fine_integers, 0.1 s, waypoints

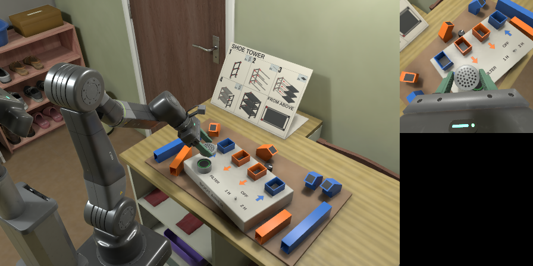R 428 -126 145, 31 -50 -81, -85 -52 -1, 60. Base. Camera -361 -626 956, 65 44 -62, 53 -85 -5
42815,-12605,14521,23816,-13405,7799,6017,0,0,0

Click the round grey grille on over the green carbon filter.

39690,-12628,12595,23853,-13350,7772,5033,40,14,-1
